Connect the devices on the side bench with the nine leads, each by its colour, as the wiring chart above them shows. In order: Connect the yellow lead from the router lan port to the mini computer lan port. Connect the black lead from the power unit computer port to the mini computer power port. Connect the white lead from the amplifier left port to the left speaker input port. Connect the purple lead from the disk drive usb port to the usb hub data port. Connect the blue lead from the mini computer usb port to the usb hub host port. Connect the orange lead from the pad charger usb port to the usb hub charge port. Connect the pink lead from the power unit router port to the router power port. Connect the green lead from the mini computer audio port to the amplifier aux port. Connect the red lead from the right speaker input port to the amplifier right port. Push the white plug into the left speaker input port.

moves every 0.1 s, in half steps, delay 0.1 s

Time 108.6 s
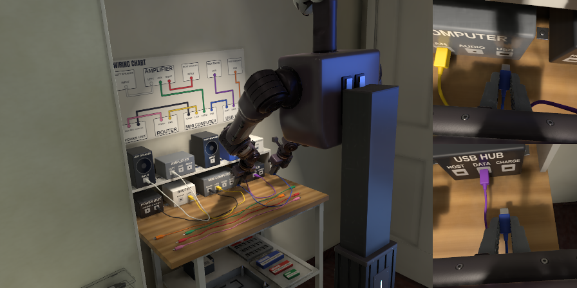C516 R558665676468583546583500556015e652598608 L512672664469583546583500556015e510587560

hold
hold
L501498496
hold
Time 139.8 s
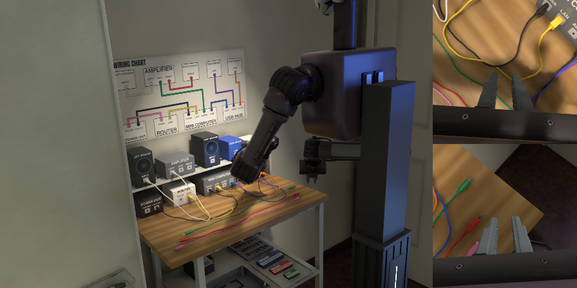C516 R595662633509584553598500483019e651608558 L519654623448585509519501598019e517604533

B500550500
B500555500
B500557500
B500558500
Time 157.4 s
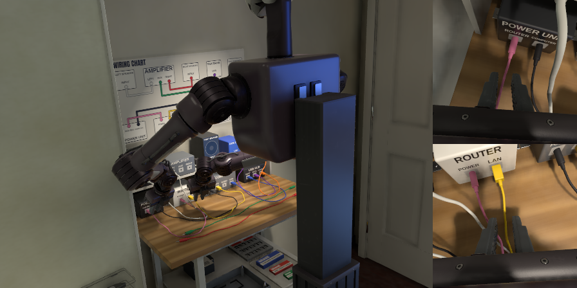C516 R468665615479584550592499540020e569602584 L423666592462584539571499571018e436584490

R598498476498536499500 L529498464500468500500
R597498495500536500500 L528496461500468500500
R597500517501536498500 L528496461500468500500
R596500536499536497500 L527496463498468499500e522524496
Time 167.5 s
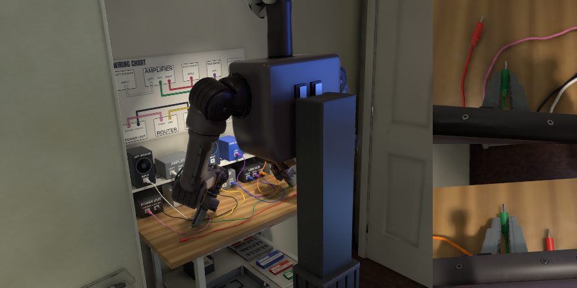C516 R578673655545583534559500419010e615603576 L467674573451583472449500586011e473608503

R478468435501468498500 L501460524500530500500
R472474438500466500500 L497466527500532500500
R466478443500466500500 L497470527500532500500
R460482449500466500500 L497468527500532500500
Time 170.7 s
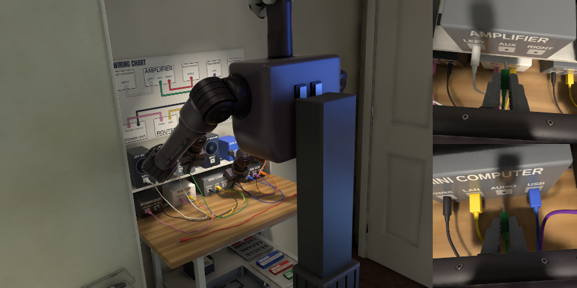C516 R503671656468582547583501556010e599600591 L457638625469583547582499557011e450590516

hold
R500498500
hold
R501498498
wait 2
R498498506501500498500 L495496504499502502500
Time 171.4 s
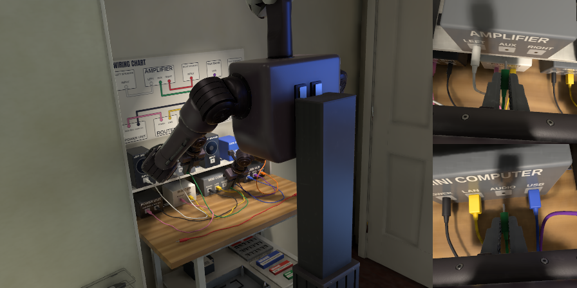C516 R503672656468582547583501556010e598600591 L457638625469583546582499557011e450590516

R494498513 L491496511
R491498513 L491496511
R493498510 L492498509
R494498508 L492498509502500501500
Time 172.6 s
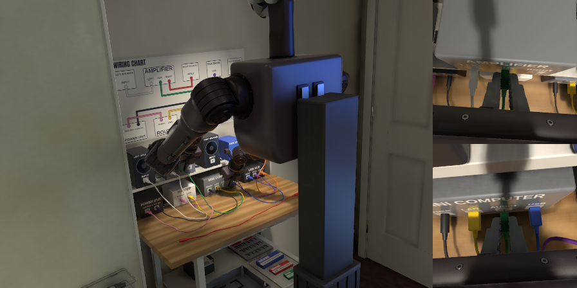C516 R500671662469583546582499557010e591599594 L452638631469584545583501555011e452587523

hold
hold
hold
R494496513
R494496508
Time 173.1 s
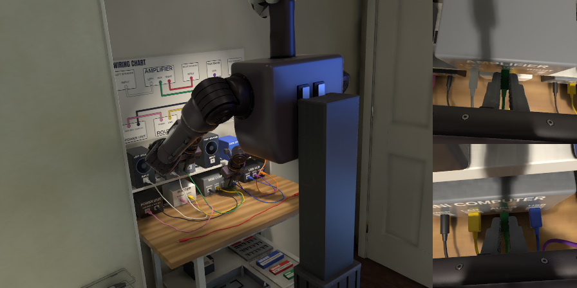C516 R500671662470584545582499557010e589599594 L452638631469584545583501555011e452587523

R490494515
R483492525 L486492514
R482492527
hold
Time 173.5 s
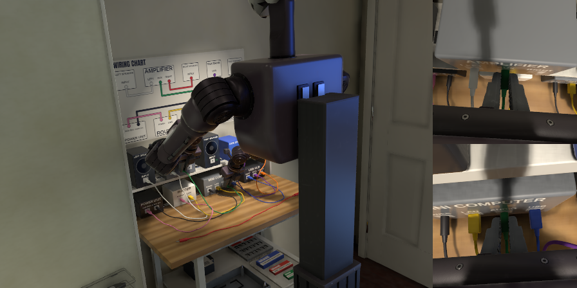C516 R499672663469584546582499557010e589599594 L452638631469584545583501555011e452587523

R488490521
hold
R489490519 L488494514
R496494509503500502500 L491496506502500501500
R500498500503500499511 L497498498500500500510e494494498
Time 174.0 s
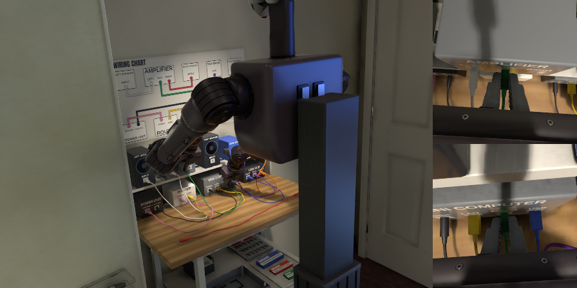C516 R499672663470584545582499557010e588599594 L452638631469584545583501555011e452587523

R501498498 L498498496502500501500e492494497
R501498498502500501500
hold
hold
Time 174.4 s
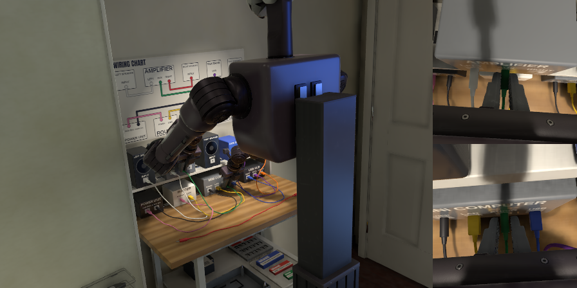C516 R499672663470584545582499557021e590599594 L452638631469584545583501555018e451586523

hold
R506494492 L503494492
R514482478 L513486480
R526470462500502500500 L522476467
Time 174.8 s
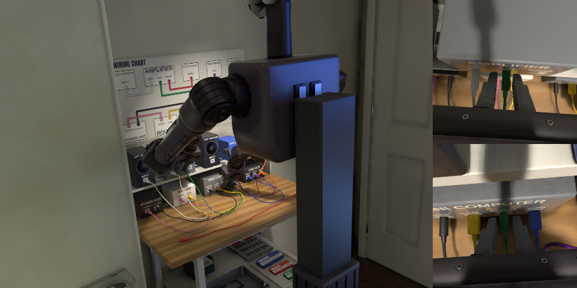C516 R500671662470584545582499557021e591599594 L452637630469584545583501555021e450586522

R538472453500512500500 L527476453500494500500
R545480451500522500497 L529484442498486499500
R546490453498530499500e534504482 L528498440498478499500
R546496456498534499500 L526510440498472499500
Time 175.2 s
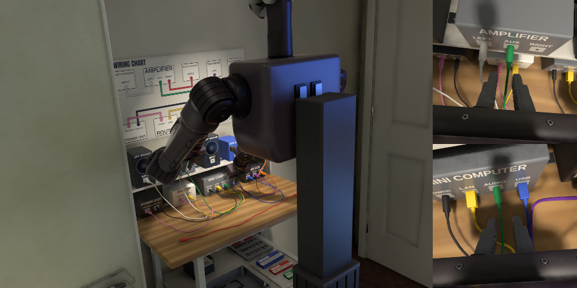C516 R507666653474584548587499550021e602601589 L457633621467584544581501559021e453592517

R547498459498534499500 L522518438498470499500
R547498459500534500500 L525518435500470500500
R547496459500534500500 L526514436500472500500
R546496456500534500500 L526514436498472499500
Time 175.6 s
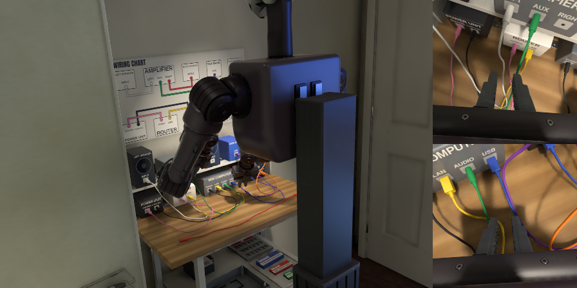C516 R519666643489585552598499522018e609601585 L464637606458584534564501577021e461601509

R549498458498534499500 L521520437498470499500
R551498464498534499500 L517524439500470500500
R552498472500534500500 L511530440500470500500
R556498477501534498500 L507534440498470499500e511510473
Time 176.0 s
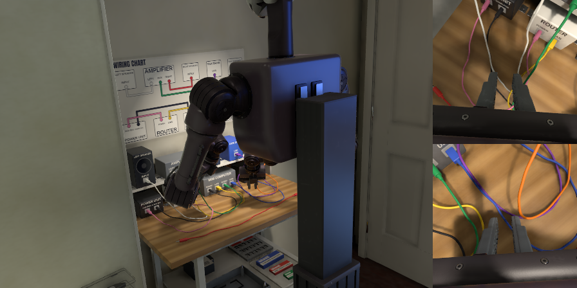C516 R530665635502585552600500496018e614601583 L469642593452585523545501589021e467606501

R560500482498534499500 L505536443498472499500e508508474
R562500486498534499500 L502540443501472498500e500504471
R564500487500536500500 L498544441501472498500
R561498488500536500500 L500542442500472500500
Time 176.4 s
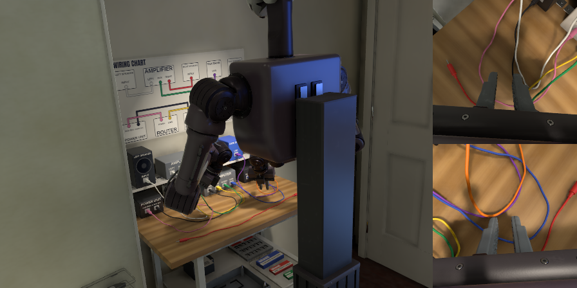C516 R544665632517585549595499469018e619599581 L469650580449585512524500597021e468608494

R563498489500534500500 L500542442498470499500
R563498489500534500500 L499542444499470497500
R562500491500534500500 L496542445501472498500
R558504493500534500500 L492540447501472498500
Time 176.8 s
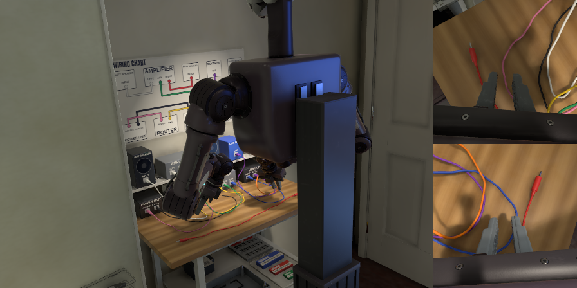C516 R558665630528586543583500445018e624599577 L469660568448586500501501600021e468608487

R555508501498534499500 L480538451501472498500
R551514510500534500500 L471534457500472500500
R549520516500534500500 L462530463500474500500
R544522520500532500500 L465526469501476498500
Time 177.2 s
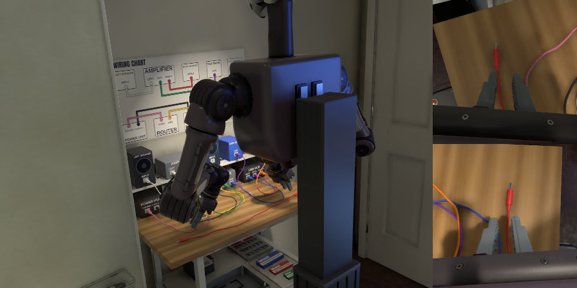C516 R570668632538586533566500425018e626600572 L464668557450586489479500598021e466608481

R527512513500518500500 L479514481501486498500
hold
R502498497 L499498497
hold
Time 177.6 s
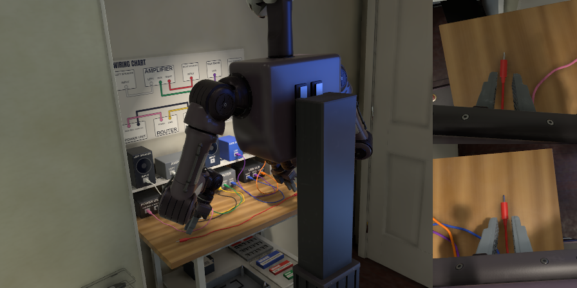C516 R575671634542586528557499418018e624602569 L460671554452586485471500596021e466607478

R503500499501502498500 L498500496499500502500
R513508509503502495500 L486510493498498506500
R523518516507502493500 L475520488498496511500
R520522513507502493500 L478524490497498508500
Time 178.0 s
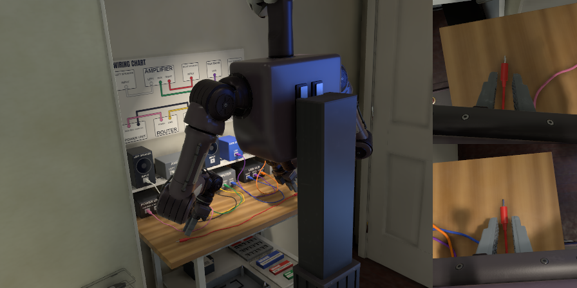C516 R577672636544585529556499417018e624602570 L458673553449584484470500595021e465607479

R513522509503502495500 L487524494497498505500
R506520502 L495520497
R502514497 L499514497502500501500
R499506497503500499500
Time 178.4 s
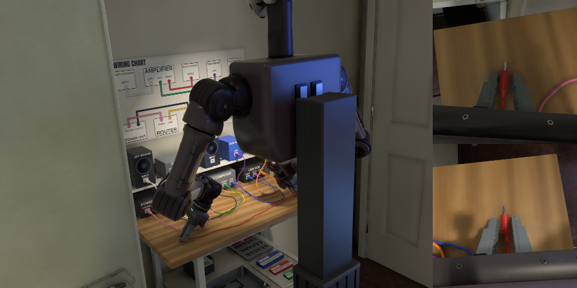C516 R580677638547583531555499416018e623601572 L456678553446582481468501595021e462606482

hold
L501500498
R501498498500500500482 L501500498500500500479
hold
hold
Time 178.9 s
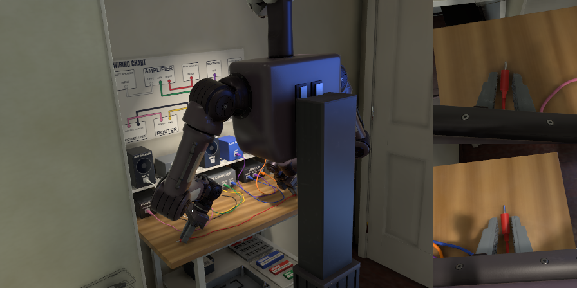C516 R580678638547582531555500416018e622601573 L456679552446582482469500595021e461605482

hold
hold
hold
hold
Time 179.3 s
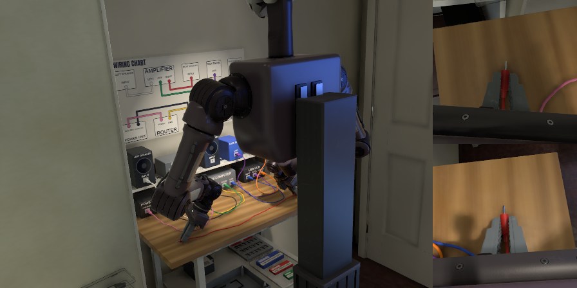C516 R580678638547582531555500416010e622601572 L456679552446582482469500595011e461605482

hold
R488474489500498500500 L512478501
R472450484500496500500 L523456508500502500500
R457446488502486501500 L524450521502510501500
R447454496503474502500 L518454534503520502500
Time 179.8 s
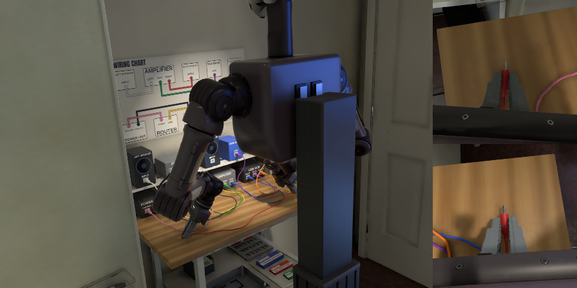C516 R577673636547582532556500417010e624600574 L458674554446582483469500595010e463606481

R442462500502468504500 L513460545504526501500
R440466500502466504500 L510466550504528501500
R441468499505466503500 L510468550504528501500
R440470496504466505500 L511468548506530499500
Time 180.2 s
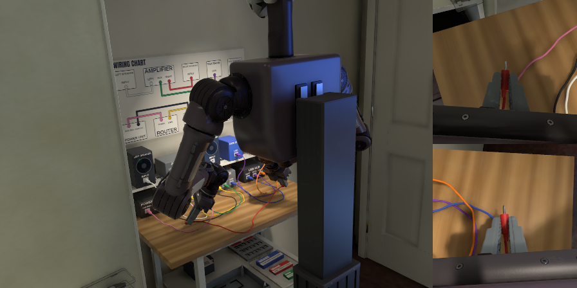C516 R564664636536582544574503432010e625597580 L462665563443582495487497599010e461605485

R441472492502464504500 L513468549507530500500
R440472489502464504500 L511468548507530500500
R440472489501466506500 L510468550506530499500
R440470489501466506500 L511468548506530499500
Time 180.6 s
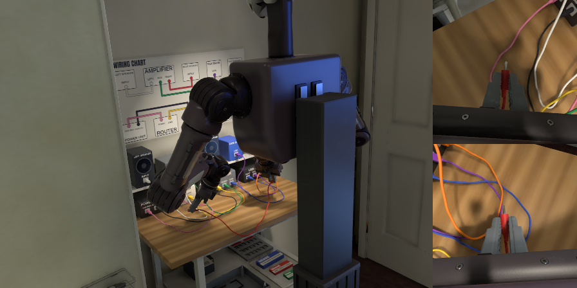C516 R551658634520582553589507455010e625594584 L464658575444582512511493599010e457603490

R440472486501466506500 L511468548506530499500
R440472486503466507500 L511468548504528498500
R440472486503466507500 L514468548505528496500
R440470486501464506500 L515468549507530497500
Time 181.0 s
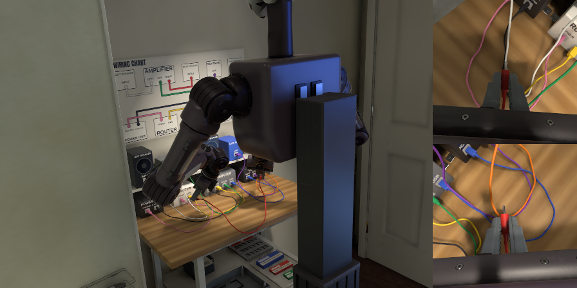C516 R537651632502582557597511480010e624594585 L466651586449582527533489594010e454600495

R438470488499464504500 L514468548506530499500
R440472489499466504500e482524476 L512468547505530496500
R440470493501466506500e477528470 L514468548505530496500
R442468500498466506500e465538455 L514468548505530496500
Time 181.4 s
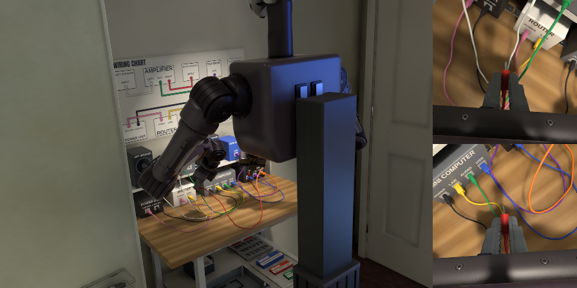C516 R523645630484582555599515507010e621598581 L469644598459582541553485583010e450596500

R446470505498466506500e452544446 L515468546505530496500
R449468512499464504500e436546445 L515466546505530496500
R448466516499464504500e418542450 L513468549503530495500
R449466522498466506500e403532462 L510474553503528495500
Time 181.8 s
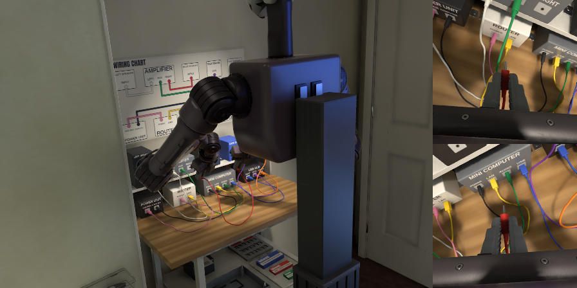C516 R511638631466581548592519534010e612607570 L472637609472581552571480568010e447592506

R446478531497472505500e400518488 L497488555502520497500
R446492541498476503500e410504519 L482504555501514498500
R452508547499486502500e442494540 L475514551
R463518548500496500500 L477516542
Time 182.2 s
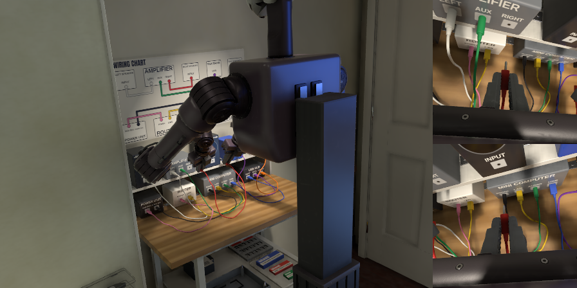C516 R499634638453580537582523553010e591612566 L471635622483581557580478555010e446588513

R472512542 L479508532
R482502531 L484500523
R490498515 L489496512
L497498501
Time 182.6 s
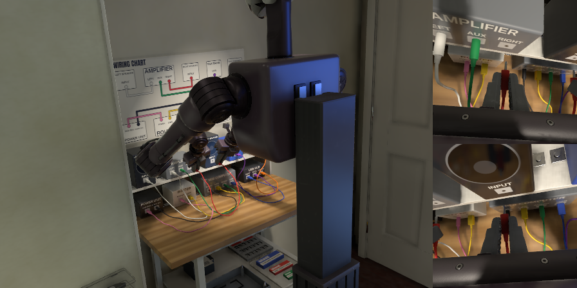C516 R492637648453580536581523555010e585609575 L466638630484581557581478555010e447586518

hold
hold
hold
hold
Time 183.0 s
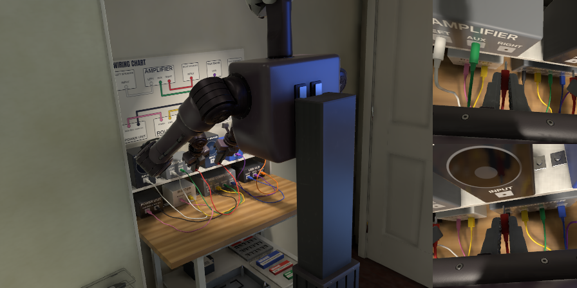C516 R491637649453580536581523555010e585609575 L466637631484580557581477555010e447585518

hold
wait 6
R497498508 L494498506502500501500
R494498516502498501500 L489498512
R493496514 L489498512
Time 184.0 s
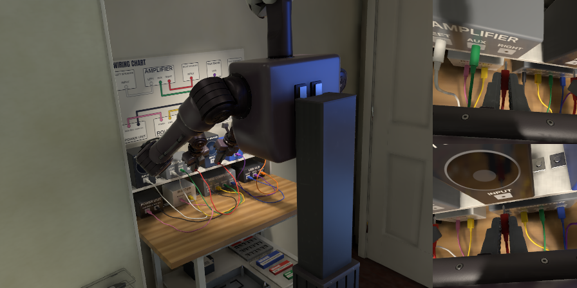C516 R491637650453580536581523555010e585609576 L465638632483580557581478555010e447585518

R493498510 L492496509
R494498508 L492496512
R492496512 L491498513
R490496515 L490496515
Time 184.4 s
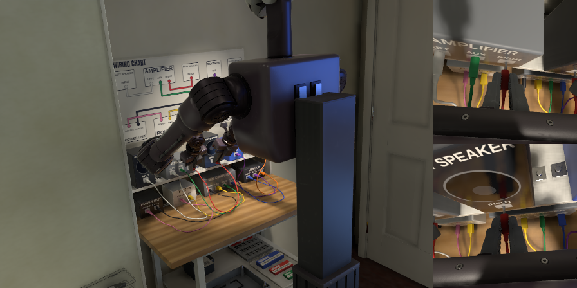C516 R489637653452580536580523555010e583608578 L463638635484580557581478555010e447584520

R488496518 L485496519
R489496517 L482494524
L483494522
R488496518 L483494522
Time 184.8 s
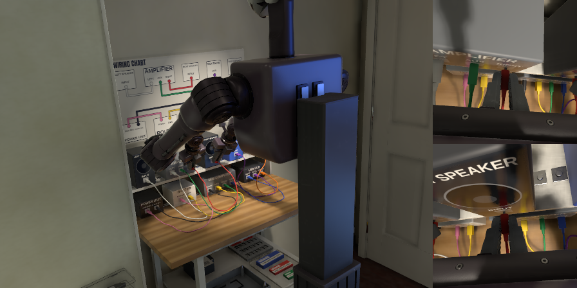C516 R488637654453581535580522556010e580606580 L462638636484581556581478554010e448583523

R484496523
R487496520
hold
hold
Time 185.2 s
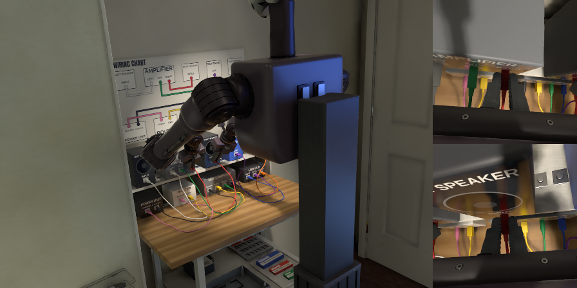C516 R487637655453581535580522556010e578605581 L461638637484581556581478554010e449583524

R496496507503500502500 L496496507504498501500
R500498500502500501511 L500498500502500501511
R501498498500500500500 L499498497
hold
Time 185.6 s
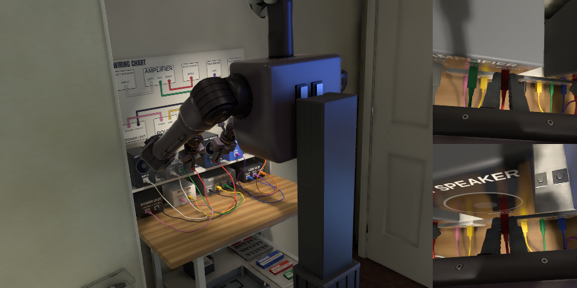C516 R487637655454582534580522556010e579606581 L461638637485582556581478554010e449583524

hold
hold
R503498495
R506494492 L506494492500500500500
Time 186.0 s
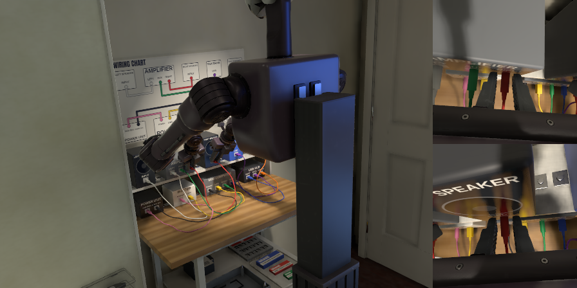C516 R487637656454582534580522556021e579606581 L460638638484581556581478554021e448583523

R512484479 L514484478
R522474464 L523474462e491502484
R534472453501502498500 L530472445499496502500e493508478
R542478444503506495539 L536478432497492505539e499518476
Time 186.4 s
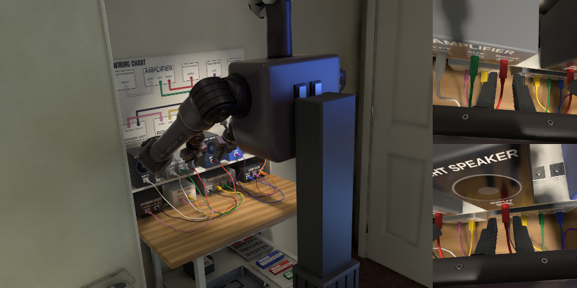C516 R490634652453581535580522556021e580608577 L464635634484581556581478554021e447584520

R551488438504508493500 L541488421496488507500e509528475
R559494434506512492500 L539496413494486508500
R564498432507514490500 L535498408491484511500
R569498440508514488500 L524496410491482511500e587578464
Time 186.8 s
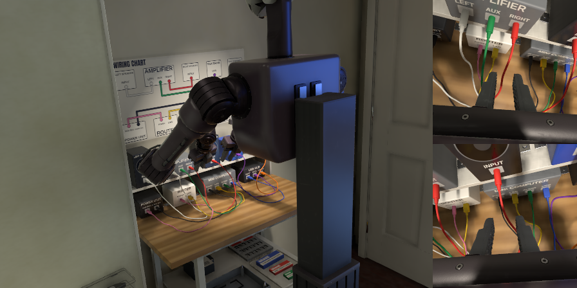C516 R501631639459582540584517551030e591611567 L472632617476582553577483561022e449590513

R576496469506516487500 L485492422492478512500e598580447
R579492505507518486500 L444490433489478512500e576556445
R568492543507516486500 L415490448488480511500e539528456
R553492564505514489500 L409492463490482508500e511510473
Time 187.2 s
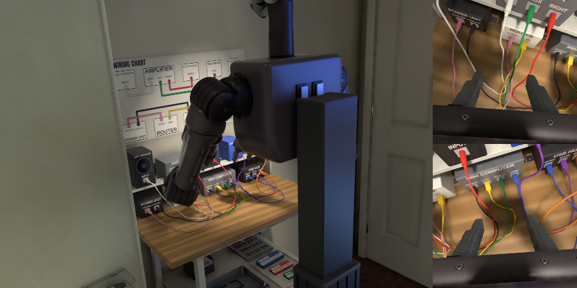C516 R520629633474582551592504540060e608609567 L467629598461582541567495574060e467606502

R529494543502508494500 L442496483494490506500e499504490
R508496513 L481498492e497500501
Le498498503
hold
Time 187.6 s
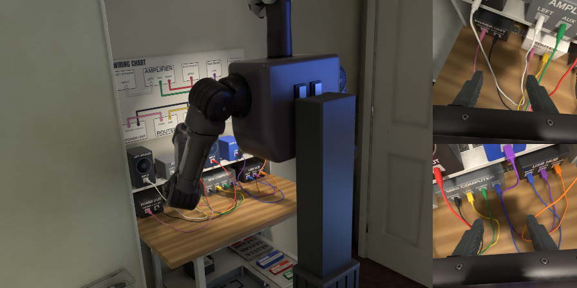C516 R524629642480583553594500535060e607609567 L456629595456583535563500578060e469607498

hold
hold
L499500502
hold
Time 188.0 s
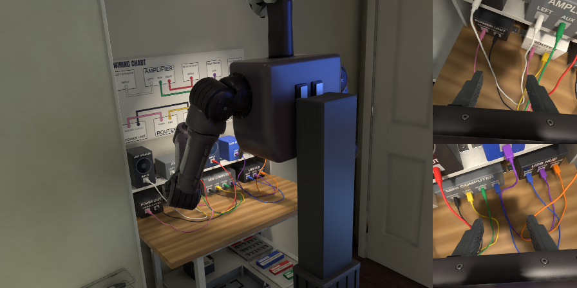C516 R525629641480583553594500535060e608609568 L457629594456582535563500578060e469607498

hold
hold
L473500497492508509489
L443502498482516517479
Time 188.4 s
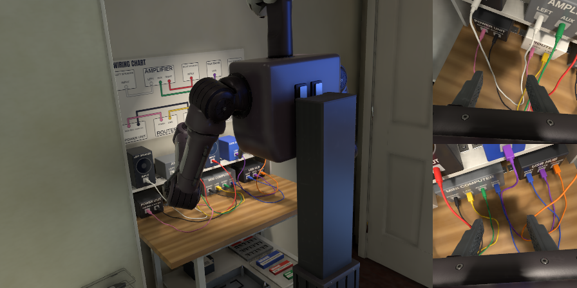C516 R525629641480583553594500535060e608609568 L456629595455582535563502577060e468607499

L432502500478520522500
L434502502478520522469
L435502500480520523500
L438502502482520524481
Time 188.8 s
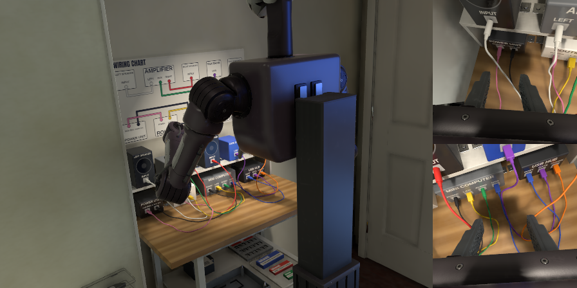C516 R525629641480583553594500535060e608609568 L441630595447580529572525565033e461603502

L438502507484518520500e428446507
L439506512486514517500
L449510522493508510500
L462512528498504503500
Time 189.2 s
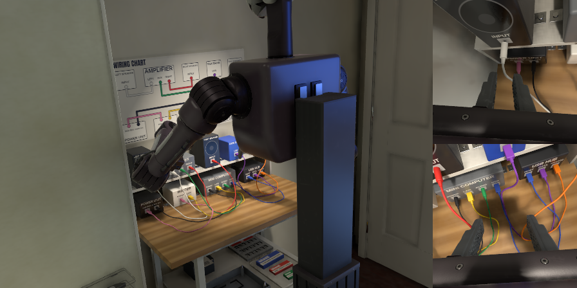C516 R525629641480583553594500535060e608609567 L429631597439575526574542553022e446592503

L481506518
hold
hold
hold
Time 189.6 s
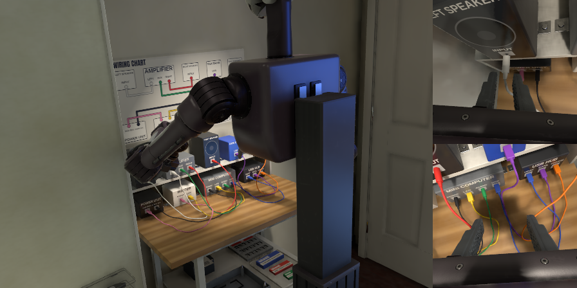C516 R525629641480583553594500535060e608609567 L423633602439574526574543551022e440585506

hold
hold
L492508509
L482516517
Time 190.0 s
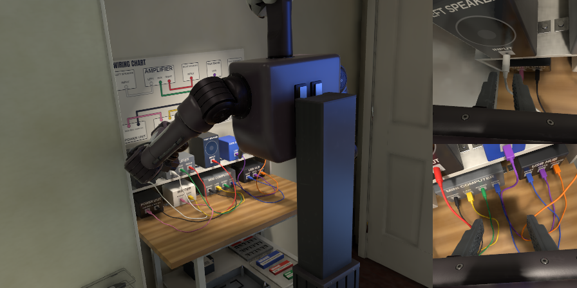C516 R525629641480583553594500535060e608609567 L423633602439574527575543551022e440585506

L479516517
L481514514
L487508508
L493504503500500500500
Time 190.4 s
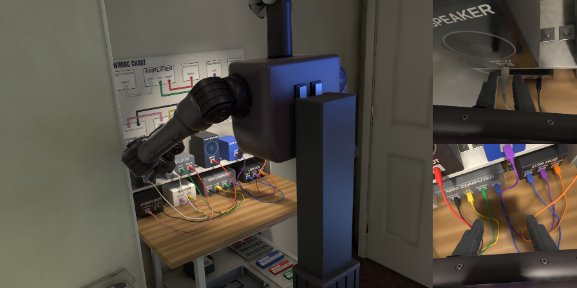C516 R525629641480583553594500535060e608609567 L418637606439574526574543551022e438581508

L499502502
hold
hold
L502498497500500500479
hold
